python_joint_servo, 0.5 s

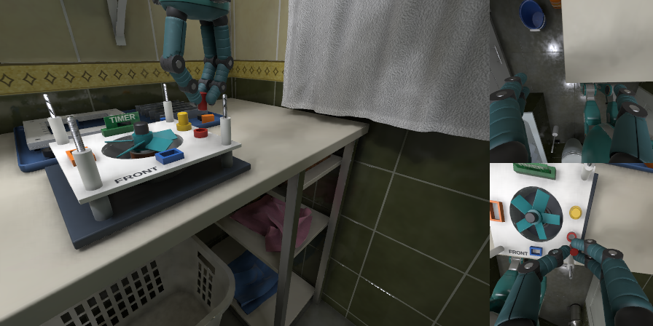R joints 102 81 -61 126 94 -90 144, 442 -216 849, 7 1 -100, 28 -96 1, 1, tips 0 -9 145, 12 8 146, -12 9 146. L joints 76 82 -18 131 -76 111 -21, 382 269 903, 0 0 -100, 0 -100 0, 126, tips 0 75 145, 12 -74 147, -12 -74 147. Torso joints 344. Base. Head -40 26. Camera 160 -59 896, 69 -58 -44, -64 -77 0
right.servo_j([1.779, 1.417, -1.059, 2.202, 1.643, -1.564, 2.511])
right.gripper.move(0.001)
right.move_thumb(0.000, -0.009, 0.145)
right.move_index(0.012, 0.008, 0.146)
right.move_middle(-0.012, 0.009, 0.146)
left.servo_j([1.323, 1.434, -0.315, 2.284, -1.319, 1.931, -0.367])
left.gripper.move(0.126)
left.move_thumb(0.000, 0.075, 0.145)
left.move_index(0.012, -0.074, 0.147)
left.move_middle(-0.012, -0.074, 0.147)
torso.move(0.344)
base.move(0.000, 0.000, 0.000)
head.move(-0.700, 0.451)

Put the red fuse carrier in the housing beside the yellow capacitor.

right.servo_j([1.769, 1.408, -1.064, 2.208, 1.631, -1.558, 2.516])
right.gripper.move(0.000)
right.move_thumb(0.000, -0.002, 0.142)
right.move_index(0.012, 0.003, 0.144)
right.move_middle(-0.012, 0.003, 0.143)
